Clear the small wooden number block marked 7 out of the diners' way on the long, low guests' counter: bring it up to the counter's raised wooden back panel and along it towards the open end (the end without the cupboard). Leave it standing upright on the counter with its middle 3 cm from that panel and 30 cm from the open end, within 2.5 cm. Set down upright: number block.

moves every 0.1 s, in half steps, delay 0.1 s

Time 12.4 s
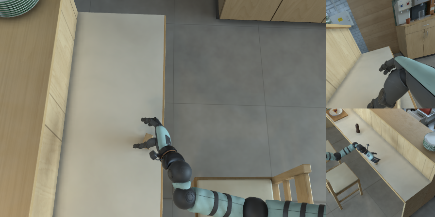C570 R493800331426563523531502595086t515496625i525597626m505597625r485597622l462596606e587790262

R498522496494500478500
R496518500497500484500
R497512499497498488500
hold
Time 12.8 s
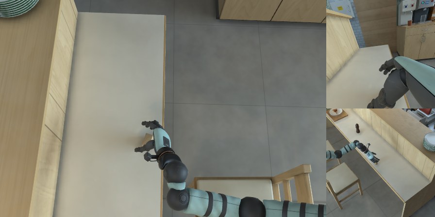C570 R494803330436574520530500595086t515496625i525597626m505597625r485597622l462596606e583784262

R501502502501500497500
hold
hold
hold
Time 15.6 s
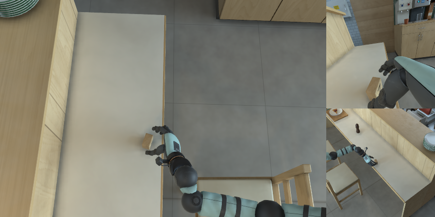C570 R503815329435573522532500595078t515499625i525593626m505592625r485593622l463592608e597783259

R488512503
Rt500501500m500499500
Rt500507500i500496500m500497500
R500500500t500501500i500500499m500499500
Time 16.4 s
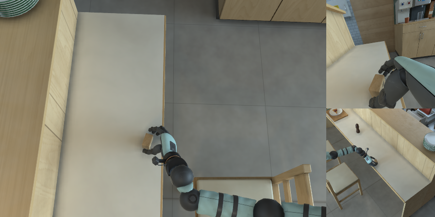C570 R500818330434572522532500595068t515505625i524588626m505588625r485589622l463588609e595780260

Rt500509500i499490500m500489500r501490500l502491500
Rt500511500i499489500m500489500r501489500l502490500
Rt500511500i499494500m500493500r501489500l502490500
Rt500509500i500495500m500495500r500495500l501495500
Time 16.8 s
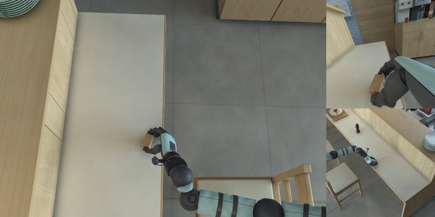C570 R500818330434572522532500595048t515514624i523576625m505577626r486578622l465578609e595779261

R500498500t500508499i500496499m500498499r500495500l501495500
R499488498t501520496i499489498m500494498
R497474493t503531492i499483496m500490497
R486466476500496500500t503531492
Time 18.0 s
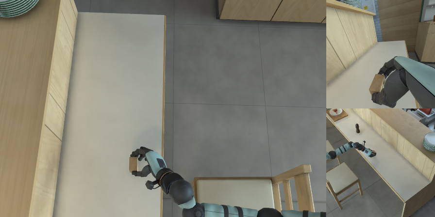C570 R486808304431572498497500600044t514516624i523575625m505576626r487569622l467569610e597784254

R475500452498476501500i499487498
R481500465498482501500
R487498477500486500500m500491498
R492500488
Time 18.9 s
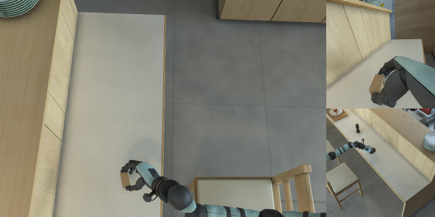C570 R481808292432572485478500598045t515516625i523575626m505576626r487568622l467569610e599788253

B504489500
B507481500
R500498504 B510474500
B513467500
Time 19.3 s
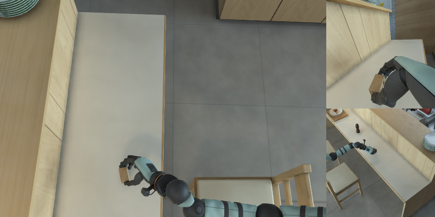C570 R479808298432572485478500598045t515516625i523575626m505576626r487568622l467569610e597788258

B516460500
B518454500
B519449500
B521445500
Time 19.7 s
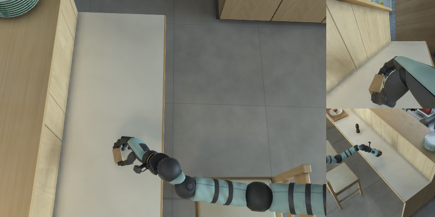C570 R472808317432572485478500598045t515516625i523575626m505576626r487568622l467569610e591788275

B523441500
B524438500
B524437500
B524437500
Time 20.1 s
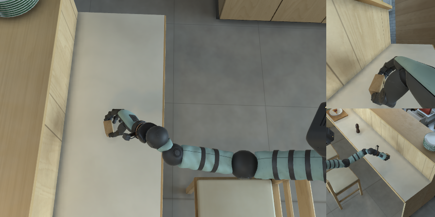C570 R462808344432572485478500598045t515516625i523575626m505576626r487568622l467569610e582788301

B524437500
B524437500
B523440500
B522443500
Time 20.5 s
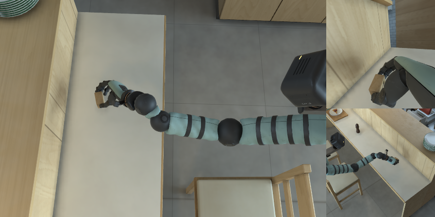C570 R452808373432572485478500598045t515516625i523575626m505576626r487568622l467569610e571788330

B520446500
B519451500
B517457500
B515462501
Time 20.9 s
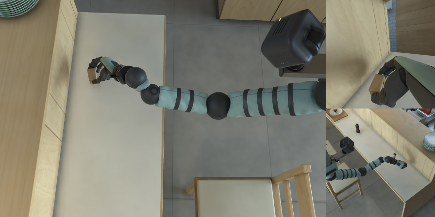C570 R444808397432572485478500598045t515516625i523575626m505576626r487568622l467569610e563788355

R501500497 B512469501
B509476500
B506487499
hold
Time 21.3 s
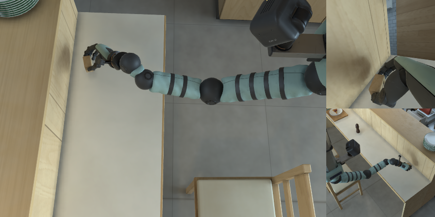C570 R439808409432572485478500598045t515516625i523575626m505576626r487568622l467569610e557788369

hold
hold
hold
hold
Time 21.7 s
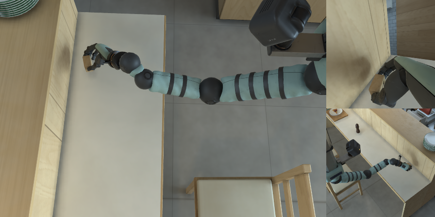C570 R439808409432572485478500598045t515516625i523575626m505576626r487568622l467569610e557788370

hold
R491500500500496500500
R480502500500490500500
R470506501500484500500
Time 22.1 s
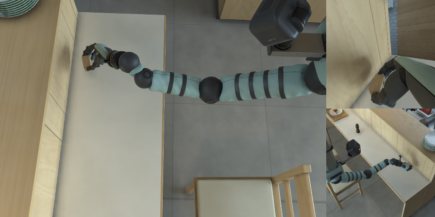C570 R437808409433572483476500597045t515516625i523575626m505576626r487568622l467569610e557787370

R462512500500478500500
R461522503500474500500
R466530503500474500500
R479530503500480500500
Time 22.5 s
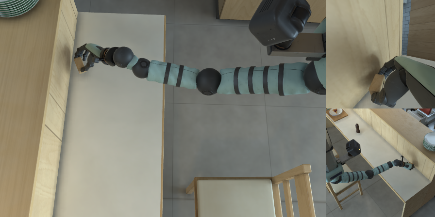C570 R429812409437573472460500592045t515516625i523575626m505576626r487568622l467569610e555782377

R489526501499486503500
R496522500
R498518501
R497510499
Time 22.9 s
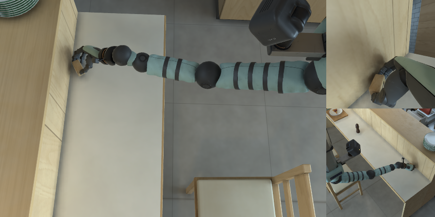C570 R427817409439572467452500588045t515516625i523575626m505576626r487568622l467569610e553778381

hold
hold
hold
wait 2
R503500501
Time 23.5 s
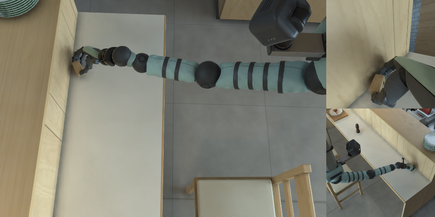C570 R427818409439572467452500588045t515516625i523575626m505576626r487568622l467569610e553778381

hold
hold
hold
Rt501517497i499490498m500493498
Rt500506500i500497500m500498500
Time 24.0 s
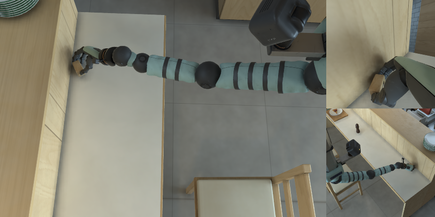C570 R427818409439572467452500588045t515516625i523575626m505576626r487568622l467569610e553778381

Rt500499500i500501500m500501500
Rr500501500l500501500
Ri500501500m500501500r500502500l500502500
Rt500499500i500501500m500501500
Rt500497500i500503500m500503500r500504500l499504500
Rt500494500i501506500m500506500r499508500l498508500
Rt500493500i501508500m500508500r499515500l497513500
Rt500494500i501507500m500507500l497514500
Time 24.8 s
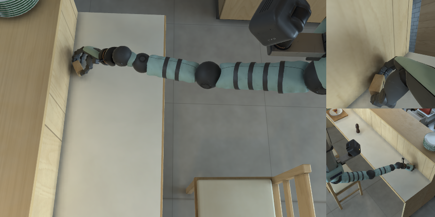C570 R427818409439572467452500588054t515511625i523580626m505580626r487573622l466574610e553778381

Rt500497500r499510500
hold
R502500499
R508490503
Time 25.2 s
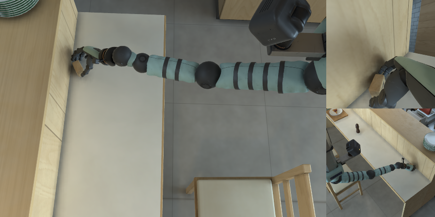C570 R427818409439572467452500588066t515506625i524587626m505587626r486587622l463588609e553778381

R518476509
R531460519501500497500
R541450523502500495500
R547444524504500494500
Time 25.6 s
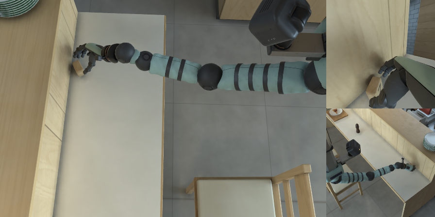C570 R431813411439572467452500588066t515506625i524587626m505587626r486588622l463588609e557784382

R545446525504500494500
R535458519502498495500
R524472513502498495500
R512486507
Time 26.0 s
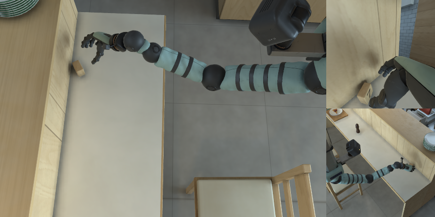C570 R441802416442576469452500588066t515506625i524587626m505587626r486588622l463588609e561789384

hold
hold
hold
hold
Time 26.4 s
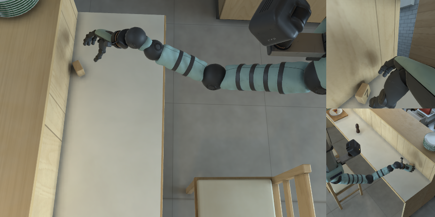C570 R443800417444577469452500588066t515506625i524587626m505587626r486588622l463588609e561789385

hold
hold
hold
hold
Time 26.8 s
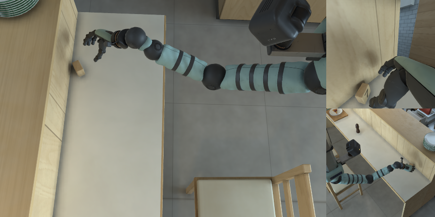C570 R442800417444577469452500588066t515506625i524587626m505587626r486588622l463588609e561789385

hold
hold
hold
hold
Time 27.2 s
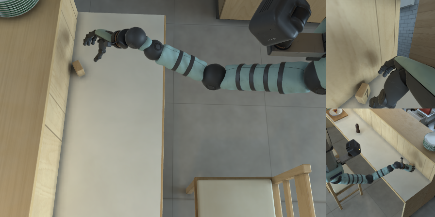C570 R442800417444577469452500588066t515506625i524587626m505587626r486588622l463588609e561789385

done
